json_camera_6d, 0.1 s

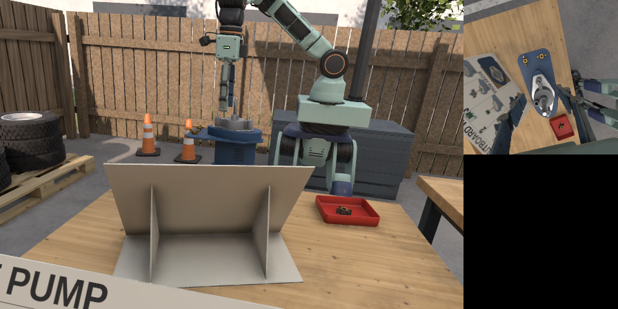R -16 -154 870, -7 94 33, 17 -31 93, 74. Base. Camera 479, 7 -94 -33
{"arm": {"position": [-0.016, -0.154, 0.870], "rotation": [-0.983, -0.119, 0.140, 0.171, -0.311, 0.935], "gripper": 0.074}, "base": [0.000, 0.000, 0.000]}

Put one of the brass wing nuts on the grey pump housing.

{"arm": {"position": [-0.060, -0.147, 0.870], "rotation": [-0.981, -0.123, 0.149, 0.181, -0.310, 0.934], "gripper": 0.034}, "base": [0.000, 0.000, 0.000]}
